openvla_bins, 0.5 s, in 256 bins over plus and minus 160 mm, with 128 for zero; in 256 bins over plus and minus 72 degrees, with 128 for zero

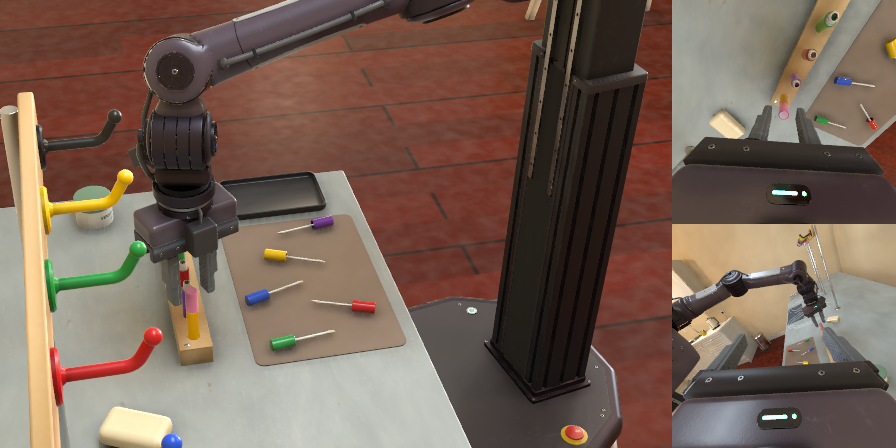R -218 -387 1545, 35 61 -71, -88 47 -3, 110. L -173 75 1335, -2 81 59, 82 -32 48, 34. Camera 1724, 3 -81 -58

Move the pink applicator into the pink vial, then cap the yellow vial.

128 128 128 128 128 128 255 128 137 135 128 128 128 80
